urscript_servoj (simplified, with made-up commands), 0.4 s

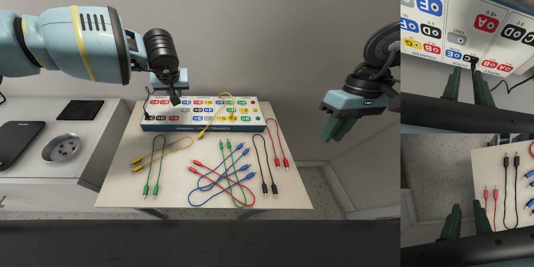R joints 128 64 -91 109 -73 108 -138, 414 -350 957, -30 -3 -95, -9 100 -1, 22. L joints 136 21 -111 91 -102 67 -104, 631 94 927, 46 2 -89, -5 100 0, 22. Torso joints 372. Base. Head 0 54. Camera 200 0 1264, 59 0 -81, 0 -100 0
right: servoj([2.2374, 1.1234, -1.5966, 1.9091, -1.2721, 1.8884, -2.4025])
right: rq_move(205)
left: servoj([2.3745, 0.3713, -1.9421, 1.5824, -1.7743, 1.1610, -1.8084])
left: rq_move(205)
set_torso([0.372])
set_base([0.000, 0.000, 0.0000])
set_head([0.0007, 0.9415])

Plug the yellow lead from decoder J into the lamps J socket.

left: servoj([2.3735, 0.3341, -1.8593, 1.5479, -1.5421, 1.2314, -2.1206])
set_base([0.000, 0.000, 0.0001])
